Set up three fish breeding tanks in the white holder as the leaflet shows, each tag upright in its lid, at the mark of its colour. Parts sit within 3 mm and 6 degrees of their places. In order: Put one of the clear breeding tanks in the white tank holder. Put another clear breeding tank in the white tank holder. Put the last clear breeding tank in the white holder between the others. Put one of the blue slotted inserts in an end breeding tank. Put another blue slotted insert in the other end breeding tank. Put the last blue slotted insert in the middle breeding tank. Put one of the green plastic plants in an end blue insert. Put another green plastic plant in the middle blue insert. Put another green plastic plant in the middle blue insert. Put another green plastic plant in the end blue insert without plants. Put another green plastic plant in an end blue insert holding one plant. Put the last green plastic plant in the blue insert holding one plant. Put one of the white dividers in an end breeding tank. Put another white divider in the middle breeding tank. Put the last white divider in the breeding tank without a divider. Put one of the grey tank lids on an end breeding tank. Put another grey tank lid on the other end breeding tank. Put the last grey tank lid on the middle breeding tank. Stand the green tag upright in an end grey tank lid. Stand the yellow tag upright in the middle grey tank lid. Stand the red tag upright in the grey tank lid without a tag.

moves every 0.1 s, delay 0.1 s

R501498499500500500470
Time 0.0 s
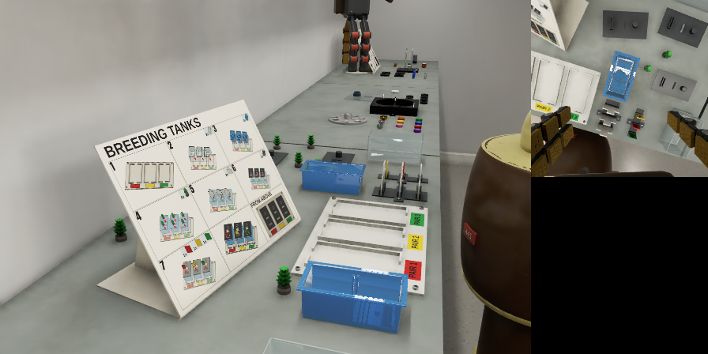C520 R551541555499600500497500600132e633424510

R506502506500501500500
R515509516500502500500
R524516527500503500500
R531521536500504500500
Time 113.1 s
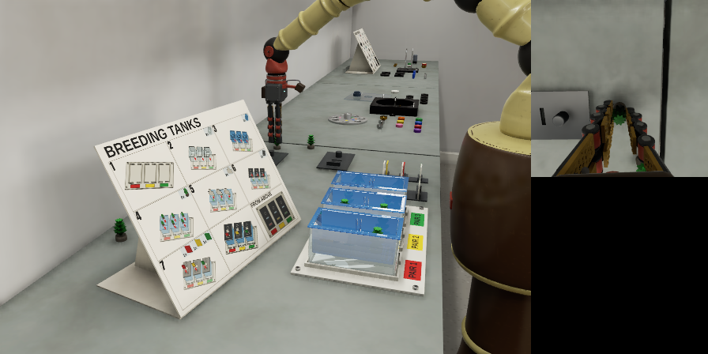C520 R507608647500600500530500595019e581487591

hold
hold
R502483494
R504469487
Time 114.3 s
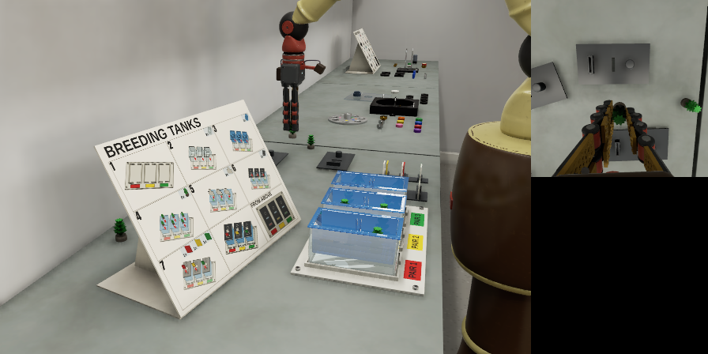C520 R520587604499600501530499595019e595454565

R518485438
R518485438
R518485438
R517485438
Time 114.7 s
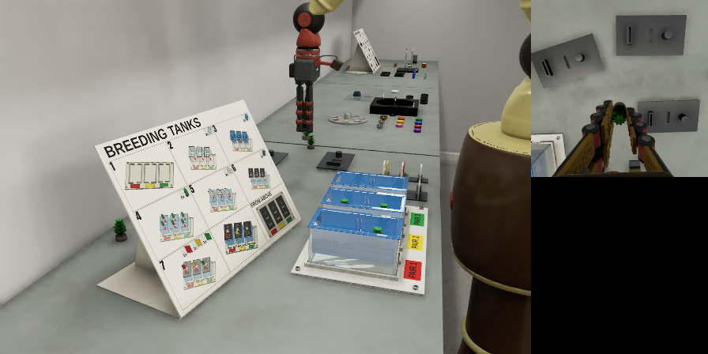C520 R528581578499600501530499595019e605444550

R517485438
R518485439
R518485439
R518485439
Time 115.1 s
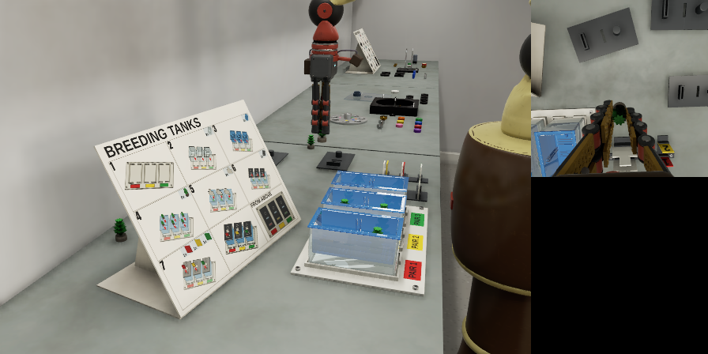C520 R535576554499600501530499595019e612439541

R517485439
R517486440
R516492445
R515500451498500500500
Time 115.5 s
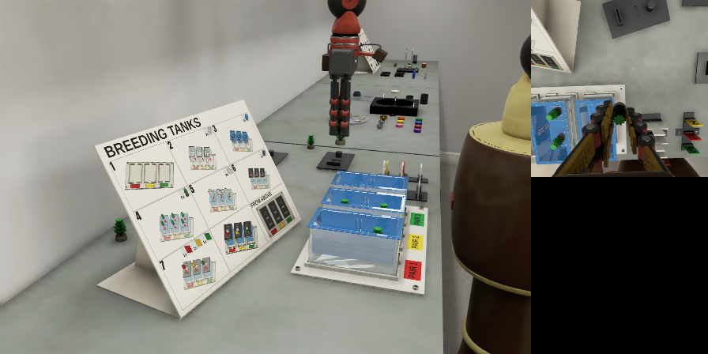C520 R544571525499600501530499595019e624433529

R511517464
R507532477
R504543489
R502546496
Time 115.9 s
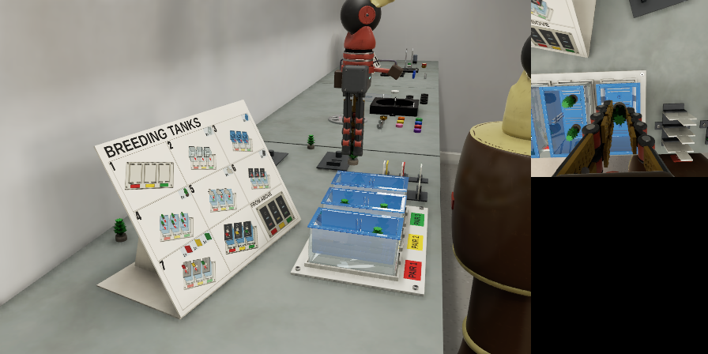C520 R547583514500600500530500595019e618437525

R502538500
R502526501
R502512501
R501503500
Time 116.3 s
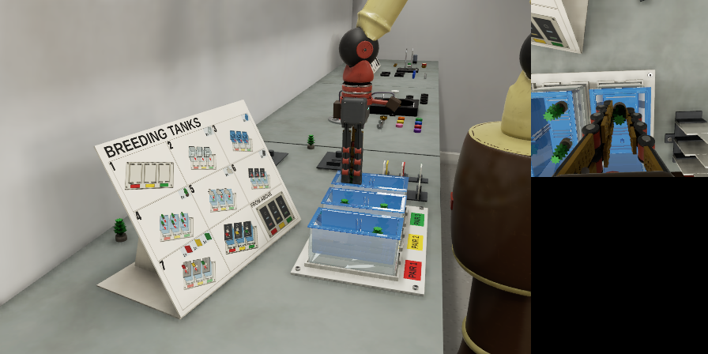C520 R547596514499600499530501595019e610443524

hold
hold
hold
hold
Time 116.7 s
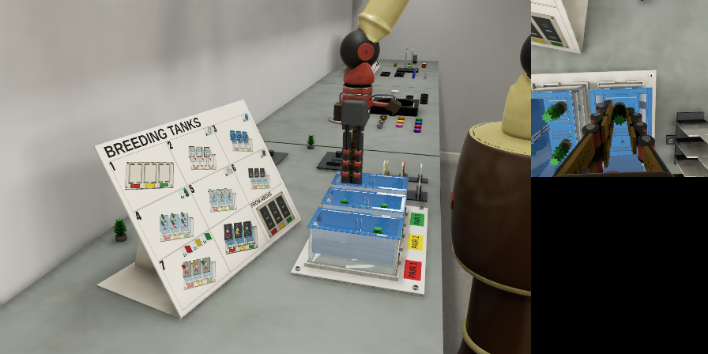C520 R547596514499600499530501595019e610443524

R501499502
R501499503
hold
hold
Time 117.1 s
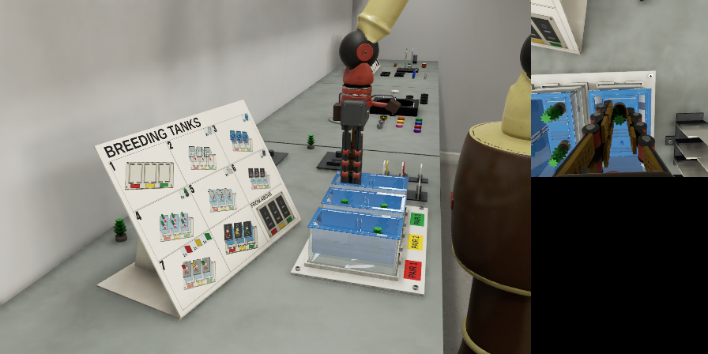C520 R547596514499600499530501595019e609443524

hold
R502499501
R502500501
R502502501
R502503500
R502503500
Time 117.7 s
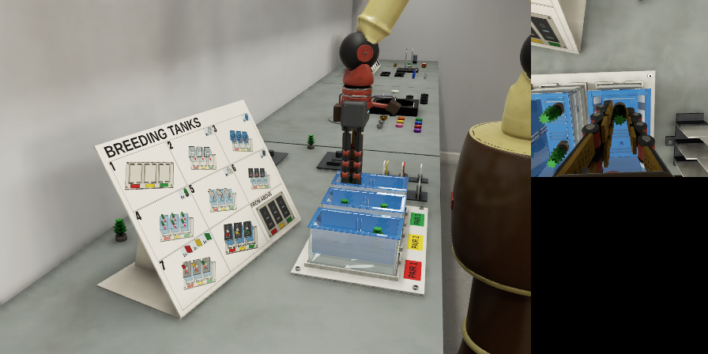C520 R547597514499600499530501595019e609443524

R501503501
R501503501
R502503500
R502502500
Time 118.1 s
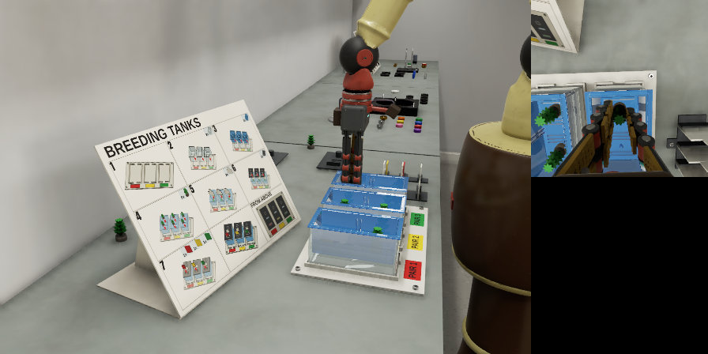C520 R547599514499600499530501595019e607445524

hold
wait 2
R501499500500500500510
R501499500500500500509
hold
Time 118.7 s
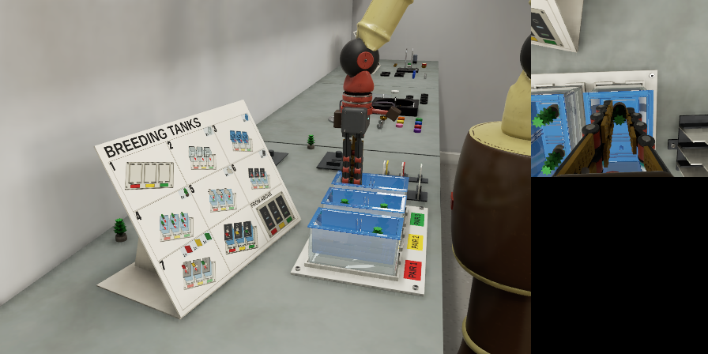C520 R548600514499600499530501595019e607445523

hold
hold
hold
hold
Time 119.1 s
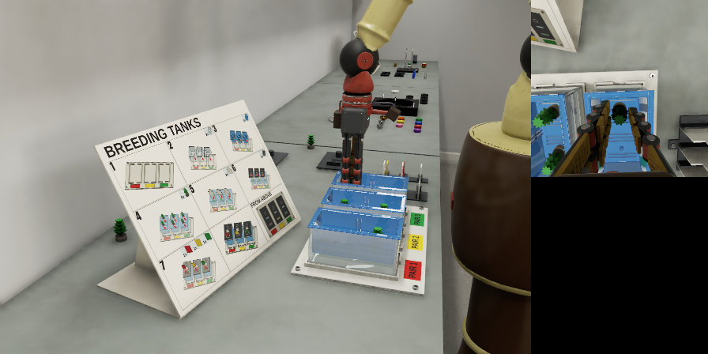C520 R548600514499600499530501595028e607445523

hold
R501484501
R501469502
R501462507
R501466516
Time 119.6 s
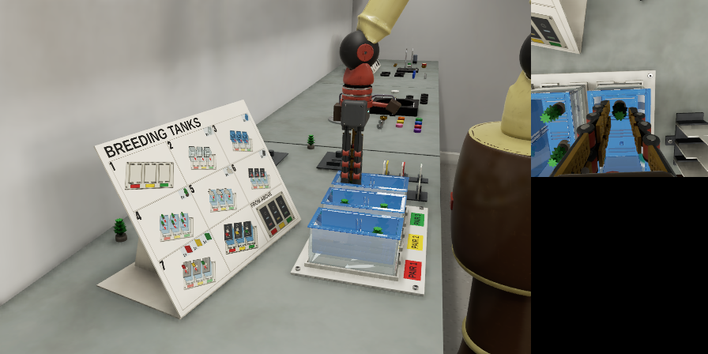C520 R547592515499600499530501595028e614440525

R498473532500500500500
R497481546
R496488556
R496493560
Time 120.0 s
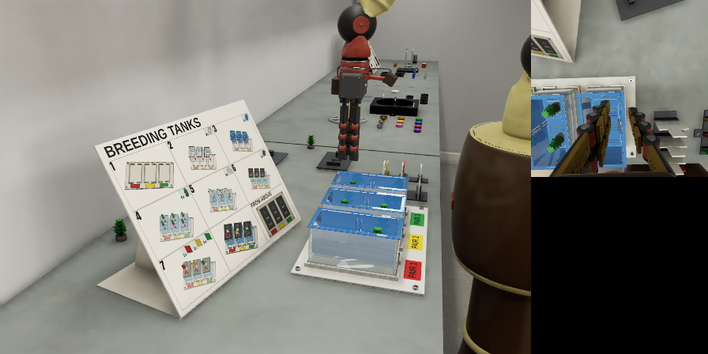C520 R546582530499600499530502595028e618436532

R497498562
R497501562
R497502562
R496501562
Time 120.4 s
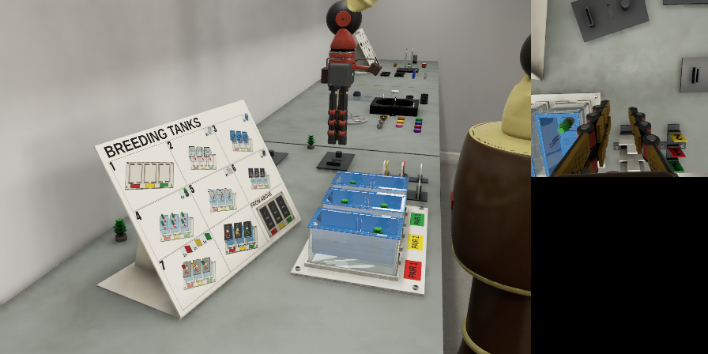C520 R543582556499600498530502595028e615438543

R496501562
R496502562
R497503562
R496502563
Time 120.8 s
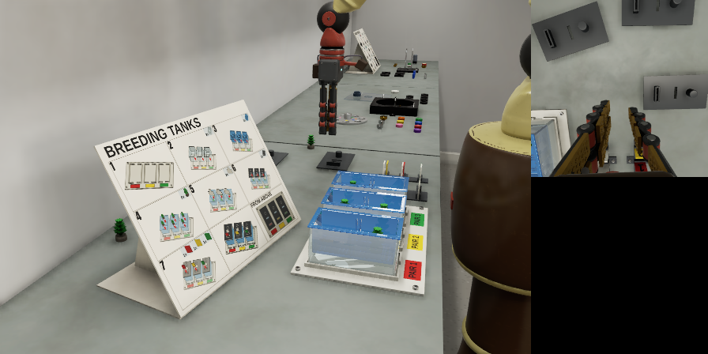C520 R541583583499600498530502595028e610442555

R496502563
R496502562
R497503561
R496503562
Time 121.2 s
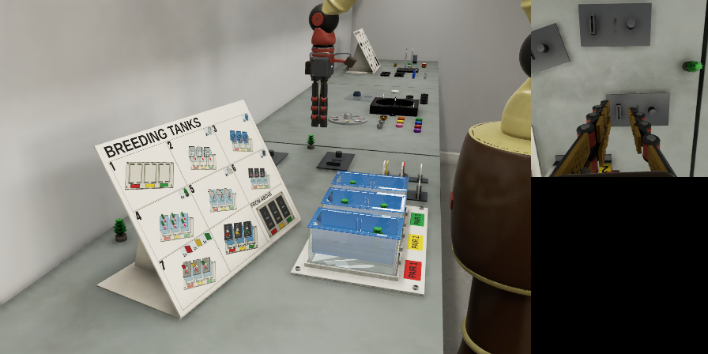C520 R538584610499600499530502595028e606449568

R496506562
R496510560
R496515554502500500500
R497520545
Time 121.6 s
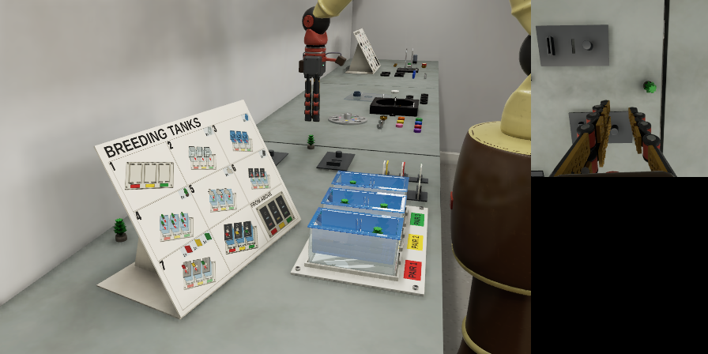C520 R535588636500600499530502595028e601459583

R498522529
R499521514
R500511505
R501503500
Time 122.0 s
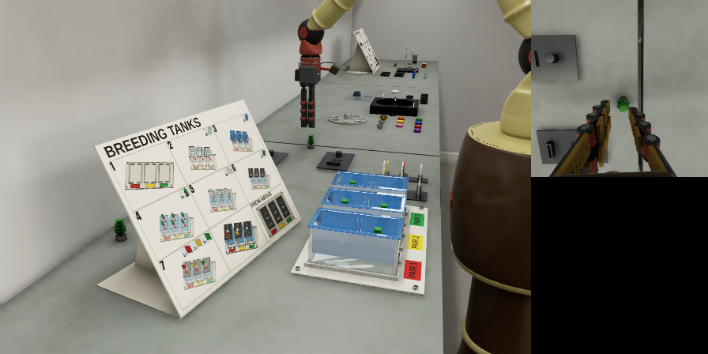C520 R534597648500600499530501595028e598467589

hold
hold
hold
hold
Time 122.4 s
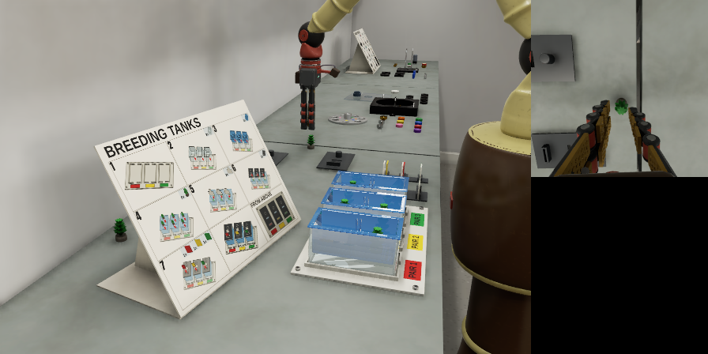C520 R534597648499600500530500595028e598467589

R500498498
R500498497
R500498497
hold
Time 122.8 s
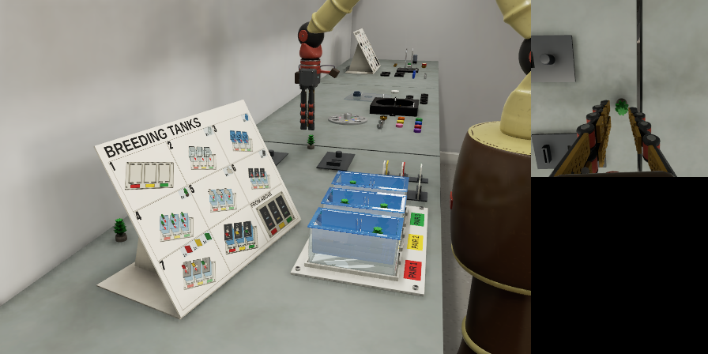C520 R534597647499600500530500595028e597467589

hold
R504504500500500500508
R506510501
R506516500
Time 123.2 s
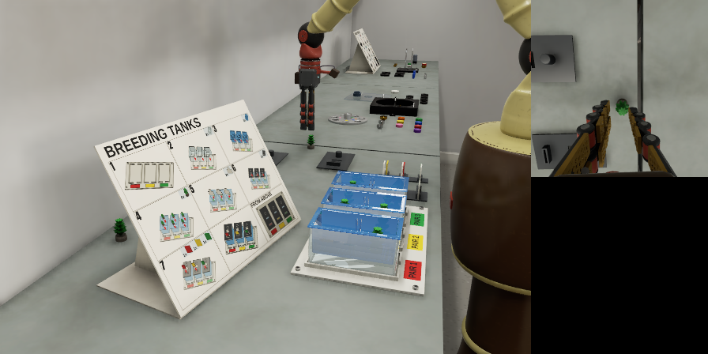C520 R534598648499600500530500595028e597467589

R503519500
R502518499
R501514499
R500506499
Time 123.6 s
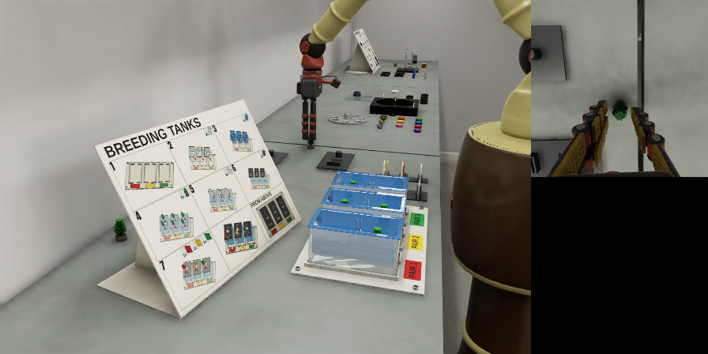C520 R536607648500600500530500595036e596472592

hold
hold
hold
hold
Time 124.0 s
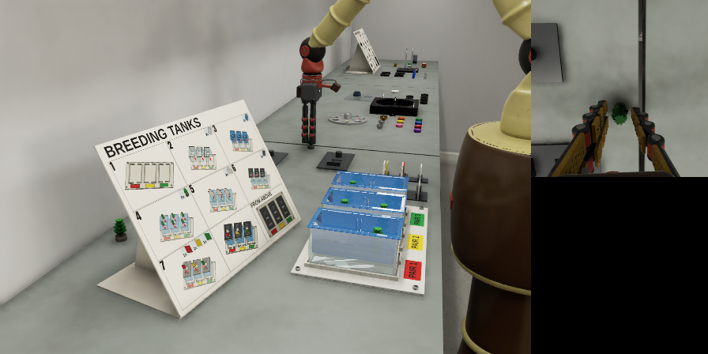C520 R536608648499600500530500595036e596473592

R501498499500500500474
hold
hold
hold
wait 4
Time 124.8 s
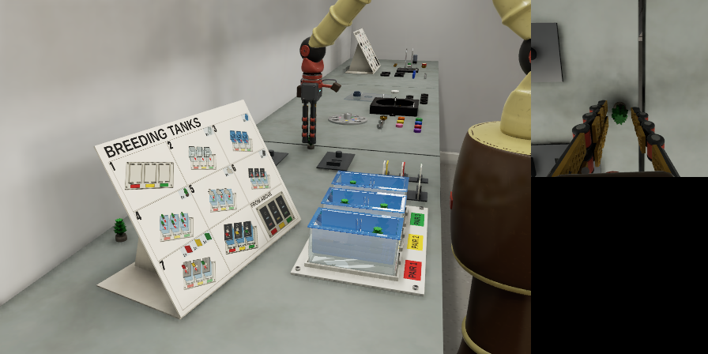C520 R536608648500600500530500595034e596473592

hold
hold
hold
hold
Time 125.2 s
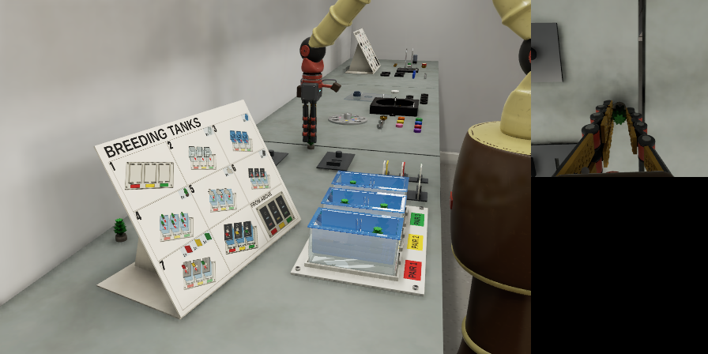C520 R536608648500600500530500595019e596473592

hold
hold
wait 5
R501497498
hold
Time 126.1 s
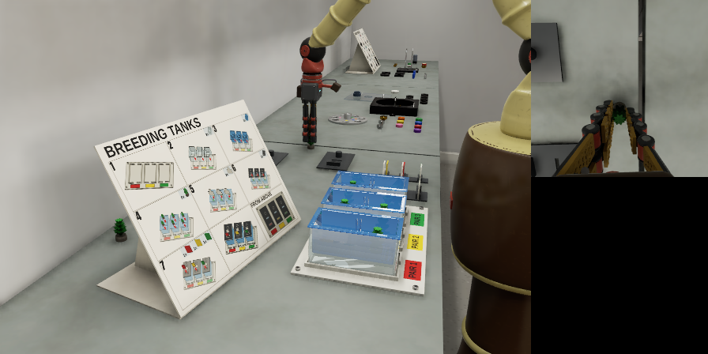C520 R536608648500600500530500595018e596473592

hold
hold
R501484495
R503471489
R506465474
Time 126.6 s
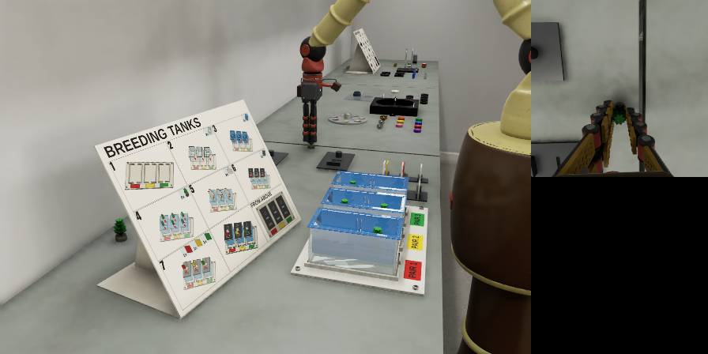C520 R536604647499600500530500595018e598468589

R509470459
R510478448
R511485441
R512489438
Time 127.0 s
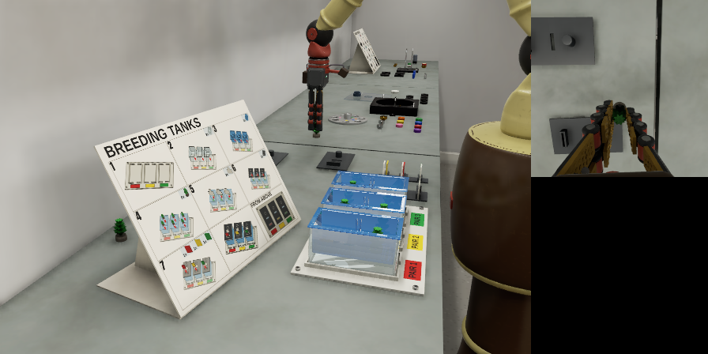C520 R540594629499600501530499595018e604455576

R512489438
R513489438
R513488438
R513488438
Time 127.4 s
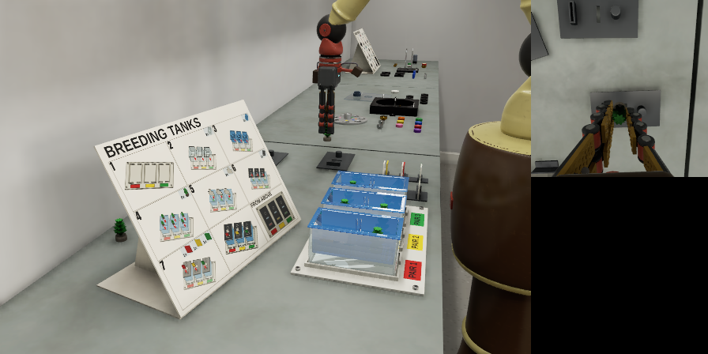C520 R546590602499600501530499595018e610445561

R513488438
R513489438
R512490438
R513489439498500500500
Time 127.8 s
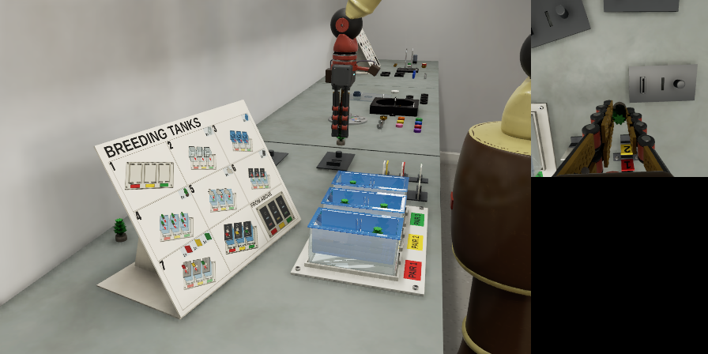C520 R552585576499600501530499595018e619438547

R513488439
R513488439
R512489439
R512489440
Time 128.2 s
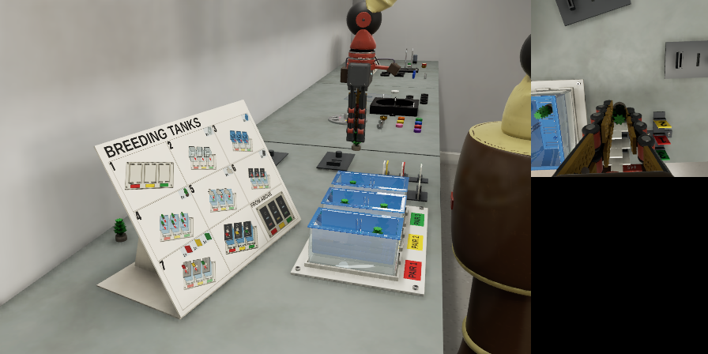C520 R558581549499600501530499595018e628433535

R512489440
R512490440
R512493442
R510504451
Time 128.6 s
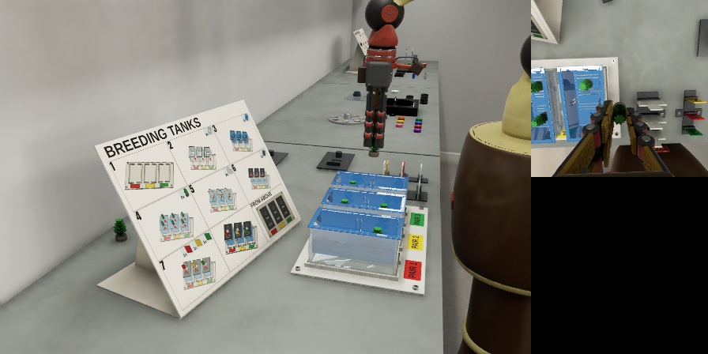C520 R563577523499600501530500595018e635431528

R508516462
R505530476
R503537488
R502534496
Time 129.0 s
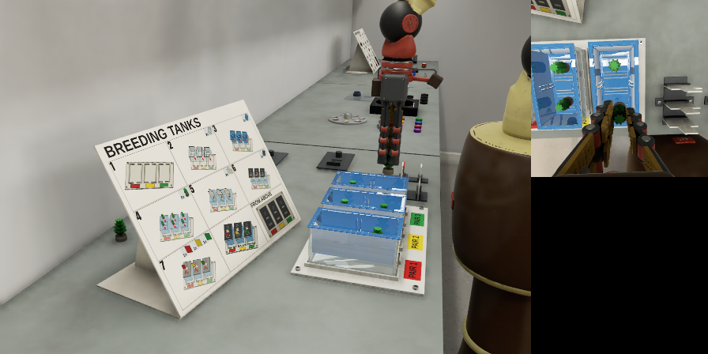C520 R566584509499600500530500595018e630433524

R501524500
R502511501
hold
R501498500
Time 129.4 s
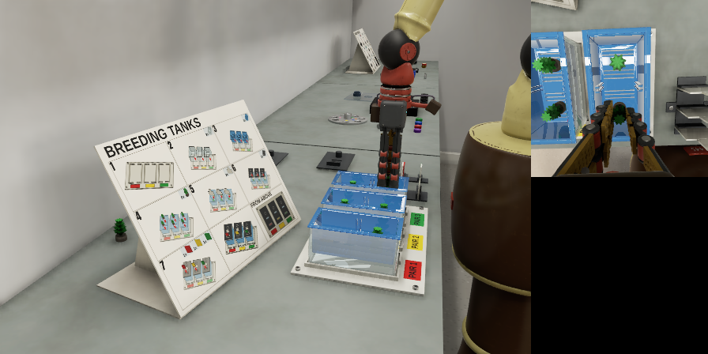C520 R567596508499600499530501595018e622438522

hold
hold
hold
R501499502
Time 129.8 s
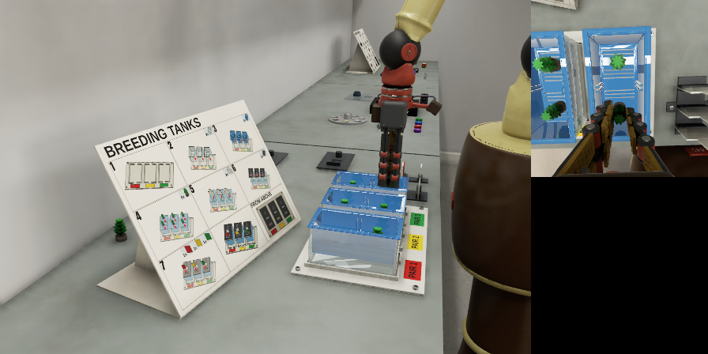C520 R567596508499600499530501595018e622438522

R501499503
hold
hold
hold
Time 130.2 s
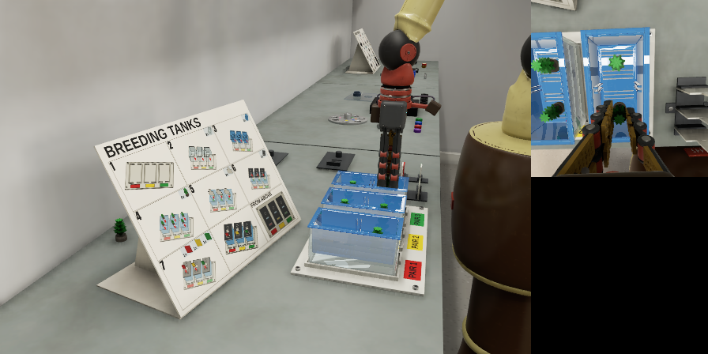C520 R566596508499600499530501595018e622438522

R501499500
R502499499
R502500499500500501500
R501502500
R501503501
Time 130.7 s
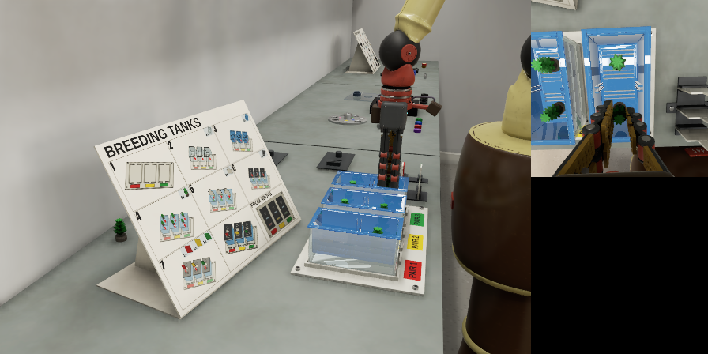C520 R567596508498600499530501595018e621439522

R501503501
R502502501
R502503501
R502503500
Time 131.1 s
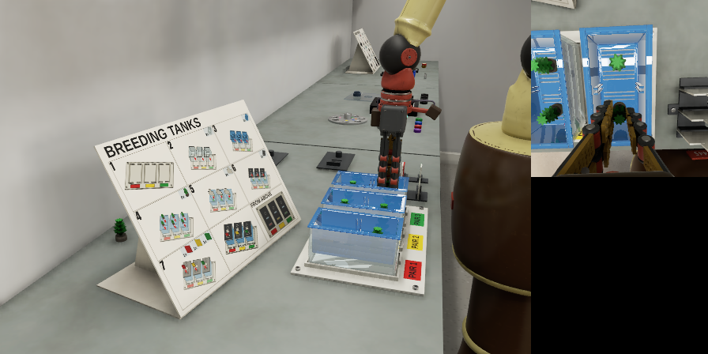C520 R567598508498600499530501595018e620440521

R502503500
R502502500
hold
hold
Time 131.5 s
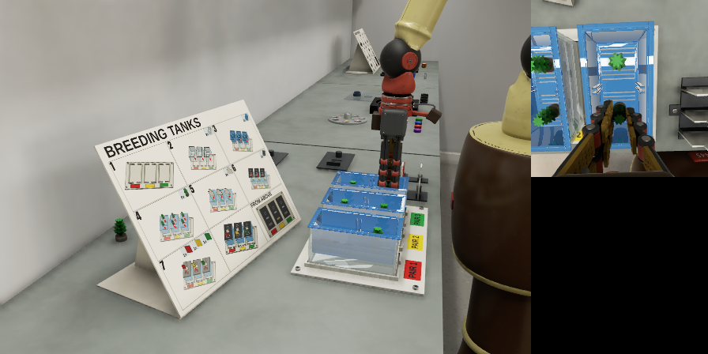C520 R567600508498600499530501595018e619440521

hold
hold
hold
R502498501
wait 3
R501499500500500500510
R501499500500500500509
hold
hold
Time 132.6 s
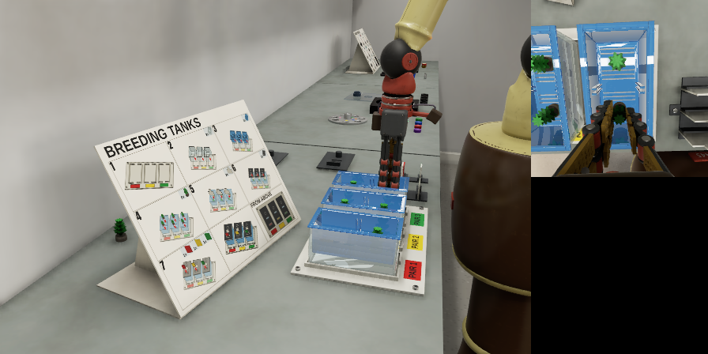C520 R567600508498600499530501595018e619440521

hold
hold
hold
hold
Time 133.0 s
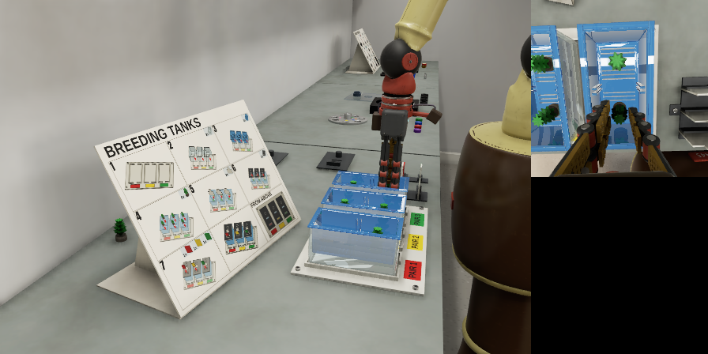C520 R567600508498600499530501595027e619440521

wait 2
R501484501500500500508
R501470501
R502463501
R502467501
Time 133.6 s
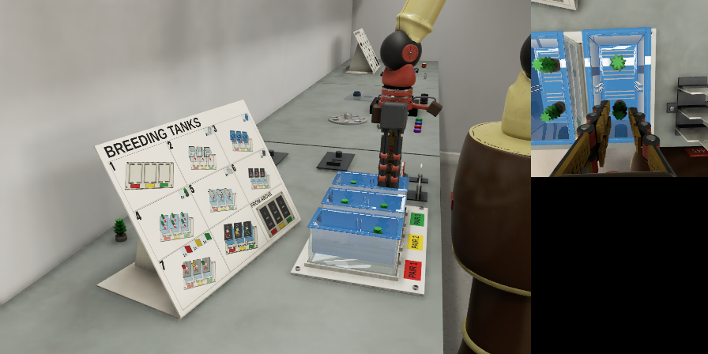C520 R567592508498600499530501595027e627436523

R500479500
hold
hold
hold
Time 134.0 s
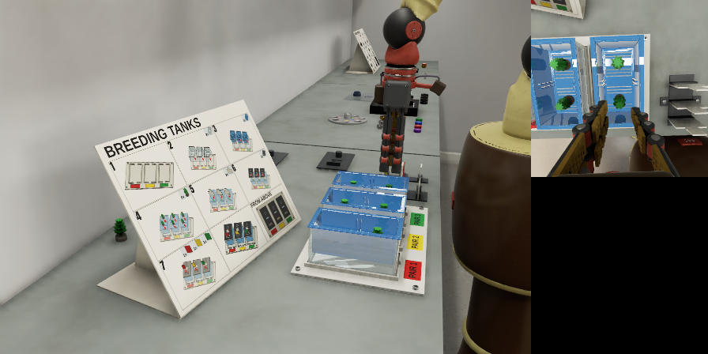C520 R567585508498600499530501595035e630434524

hold
hold
hold
hold
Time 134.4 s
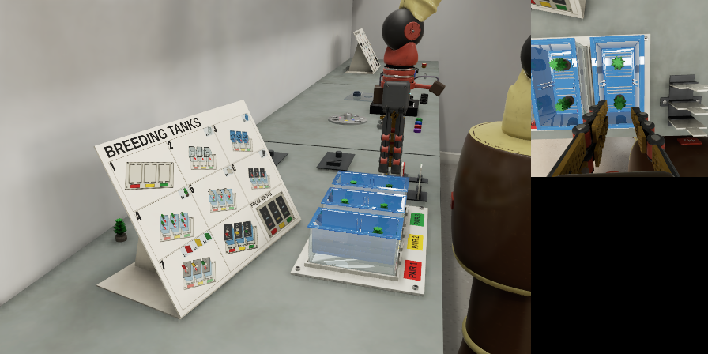C520 R567585508499600499530501595035e630434524

R501499501
R502498502 B500501500
R503498504 B500503500
R503498504 B500504500
R503499505 B500505500
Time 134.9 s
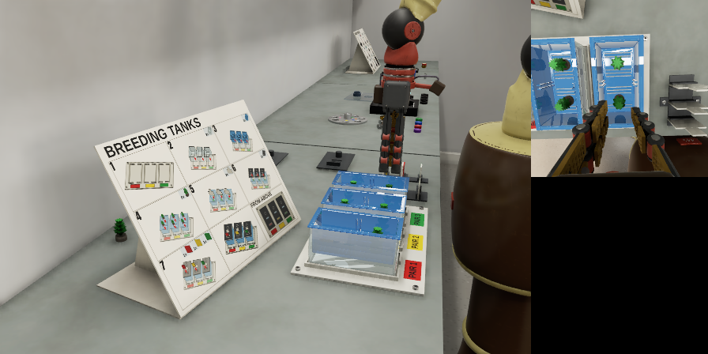C520 R567585508499600499530501595035e630434523

R503499506 B500506500
R503499507 B500506500
R503498508 B500507500
R504498510 B500509500
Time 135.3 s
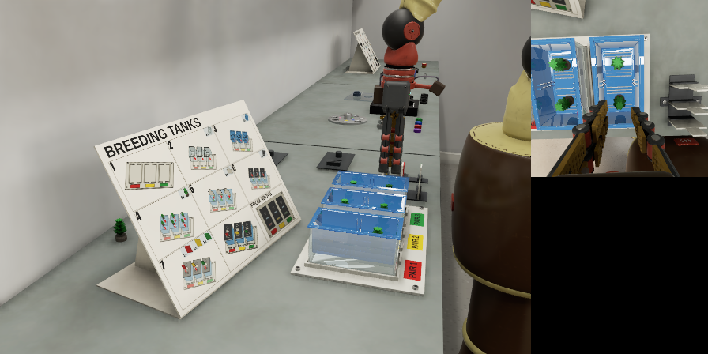C520 R567586508499600499530501595035e630433522

R504498510 B500510501
R505499510 B499510501
R505499511 B499511500
R506498513 B500512500
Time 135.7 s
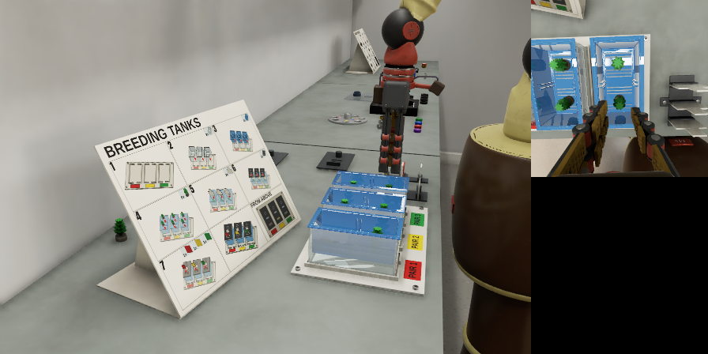C520 R567586508499600499530501595035e630433519

R505498513 B500512500
R505499514 B500513500
R506499514 B500514500
R506498514 B500515501
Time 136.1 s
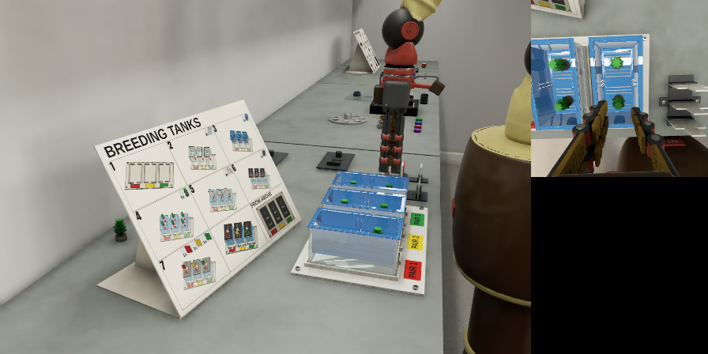C520 R567585509499600499530501595035e630433515

R506498515 B499515501
R507499516 B499515500
R507499517500500500500 B500516500
R506498517 B500517500
